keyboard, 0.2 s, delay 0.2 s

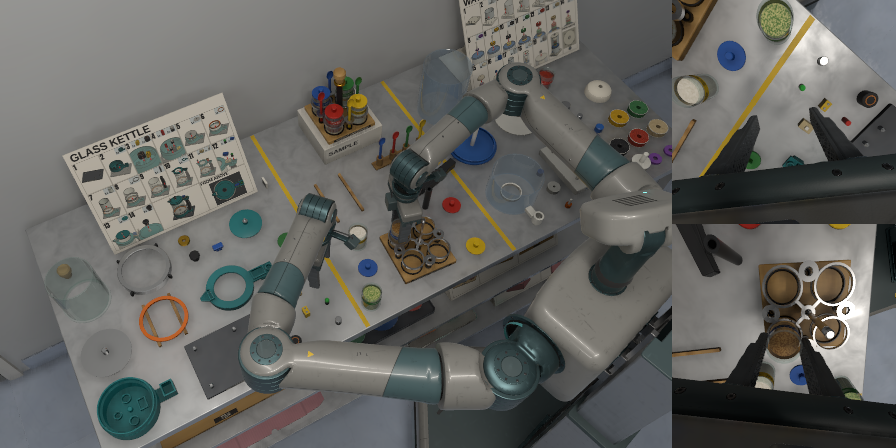R 160 1425 841, 0 100 0, 24 0 -97, 49. L -43 1409 718, 0 100 0, -28 0 -96, 76. Base. Camera 2291, 0 86 51, 100 0 0

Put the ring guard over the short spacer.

R> f5 x9
